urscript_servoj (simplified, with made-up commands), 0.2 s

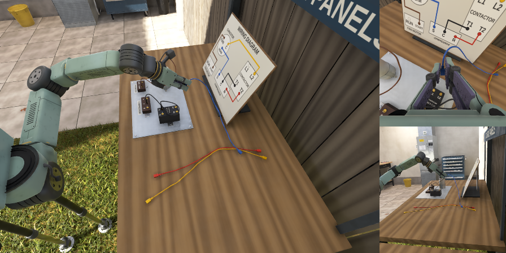R joints -83 100 65 115 102 74 -54, 766 192 1022, 72 10 -69, 25 -96 12, 10. Torso joints 573. Base. Camera 541 -371 1522, 25 57 -79, 91 -41 -1
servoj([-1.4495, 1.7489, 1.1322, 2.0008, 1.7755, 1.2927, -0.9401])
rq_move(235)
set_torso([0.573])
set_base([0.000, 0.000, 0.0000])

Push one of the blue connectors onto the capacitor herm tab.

servoj([-1.5325, 1.6818, 1.0960, 1.8988, 1.6946, 1.2236, -0.5720])
rq_move(255)
